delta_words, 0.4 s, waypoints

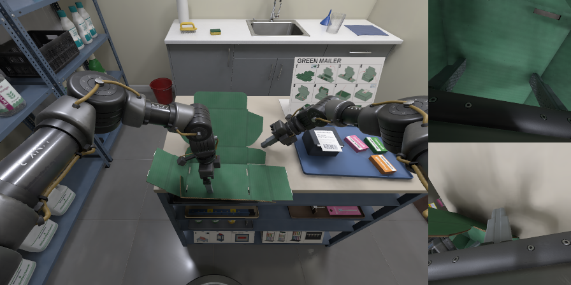R 217 603 528, -66 75 1, 75 66 -3, 0. L -12 625 384, 12 99 -1, 4 0 100, 109. Base. Head 0 48. Camera 1521, 0 74 67, 100 0 0

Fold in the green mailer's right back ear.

R left 12 down 15 away 3 cw 1 open 1 L down 13 near 1 tipaway 0 open 1 B500500500
